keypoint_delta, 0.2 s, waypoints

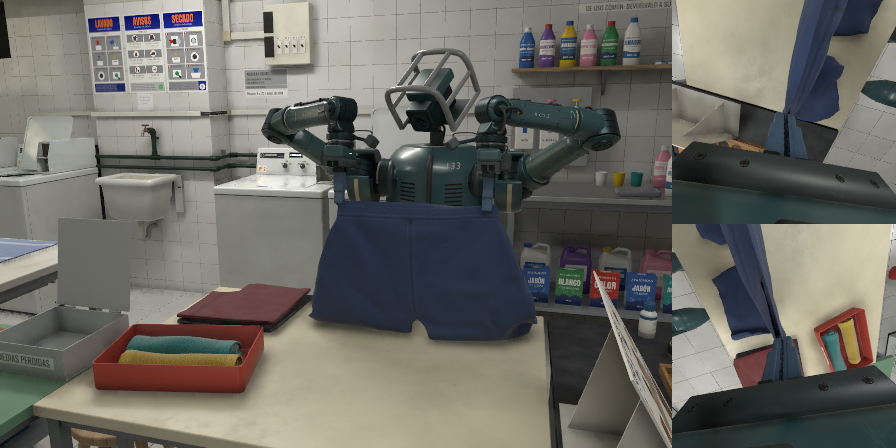R 4 243 1378, -4 98 -17, -31 -17 -93, 2. L 329 246 1274, -6 98 -17, 30 18 94, 3. Base. Camera 1397, 0 22 98, 100 2 0

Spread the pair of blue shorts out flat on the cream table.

R490510488499499500501501508 L499510488501499500503501508 B500500500
